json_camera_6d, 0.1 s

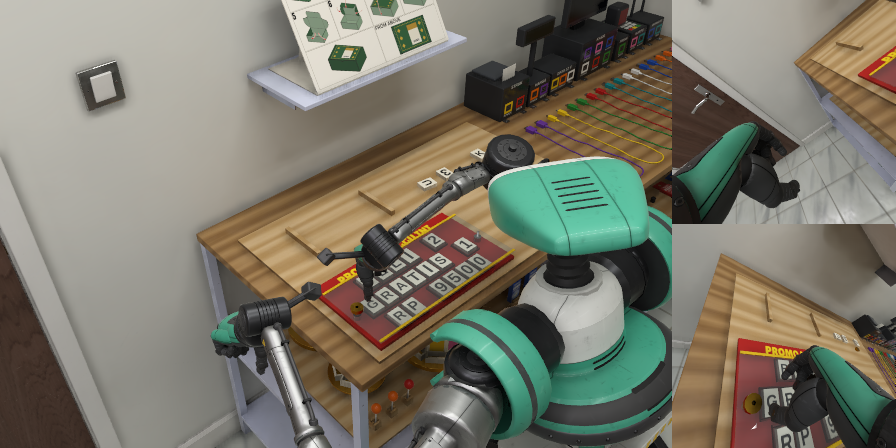R 62 131 1411, 4 79 62, -13 -61 78, 24, tips 15 20 124, 15 74 125, 6 44 73, -10 40 64, -21 39 58. L -150 238 1193, 5 79 61, 63 45 -63, 25, tips 15 -19 125, 15 -74 125, 6 -44 75, -10 -40 66, -22 -39 60. Base. Camera 1898, -5 -79 -62
{"right": {"position": [0.062, 0.131, 1.411], "rotation": [-0.990, 0.115, -0.080, -0.134, -0.608, 0.783], "gripper": 0.024, "thumb": [0.015, 0.020, 0.124], "index": [0.015, 0.074, 0.125], "middle": [0.006, 0.044, 0.073], "ring": [-0.010, 0.040, 0.064], "little": [-0.021, 0.039, 0.058]}, "left": {"position": [-0.150, 0.238, 1.193], "rotation": [0.771, -0.422, 0.477, 0.635, 0.448, -0.629], "gripper": 0.025, "thumb": [0.015, -0.019, 0.125], "index": [0.015, -0.074, 0.125], "middle": [0.006, -0.044, 0.075], "ring": [-0.010, -0.040, 0.066], "little": [-0.022, -0.039, 0.060]}, "base": [0.000, 0.000, 0.000]}

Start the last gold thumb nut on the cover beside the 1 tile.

{"right": {"position": [0.093, 0.096, 1.445], "rotation": [-0.978, 0.159, -0.138, -0.206, -0.597, 0.775], "gripper": 0.024, "thumb": [0.015, 0.020, 0.124], "index": [0.015, 0.074, 0.125], "middle": [0.006, 0.044, 0.073], "ring": [-0.010, 0.040, 0.065], "little": [-0.021, 0.039, 0.060]}, "left": {"position": [-0.150, 0.237, 1.194], "rotation": [0.771, -0.421, 0.478, 0.635, 0.448, -0.630], "gripper": 0.025, "thumb": [0.015, -0.018, 0.124], "index": [0.015, -0.075, 0.125], "middle": [0.006, -0.044, 0.075], "ring": [-0.011, -0.041, 0.066], "little": [-0.021, -0.039, 0.059]}, "base": [0.000, 0.000, 0.000]}
